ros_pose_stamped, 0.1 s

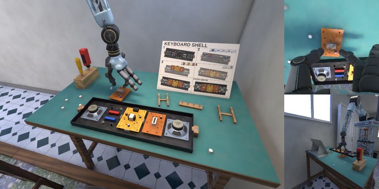R 627 60 85, -1 -1 -100, 10 -100 0, 47, tips 0 -36 176, 30 123 159, 0 34 178, -30 124 157. Base. Camera 87 -413 523, 69 41 -60, 48 -88 -4
pose: {position: {x: 0.6267, y: 0.0598, z: 0.0851}, orientation: {x: 0.999, y: 0.048, z: -0.003, w: 0.002}}
gripper: {position: 0.0472}
thumb: {thumb_x: 0.0000, thumb_y: -0.0363, thumb_z: 0.1758}
index: {index_x: 0.0303, index_y: 0.1229, index_z: 0.1587}
middle: {middle_x: 0.0000, middle_y: 0.0342, middle_z: 0.1778}
ring: {ring_x: -0.0303, ring_y: 0.1243, ring_z: 0.1571}
base: {forward: 0.0000, left: 0.0000, turn_left: 0.000}

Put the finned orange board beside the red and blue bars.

pose: {position: {x: 0.6283, y: 0.0622, z: 0.0675}, orientation: {x: 0.999, y: 0.035, z: -0.003, w: 0.002}}
gripper: {position: 0.0474}
thumb: {thumb_x: 0.0000, thumb_y: -0.0364, thumb_z: 0.1757}
index: {index_x: 0.0303, index_y: 0.1248, index_z: 0.1569}
middle: {middle_x: 0.0000, middle_y: 0.0343, middle_z: 0.1777}
ring: {ring_x: -0.0303, ring_y: 0.1244, ring_z: 0.1570}
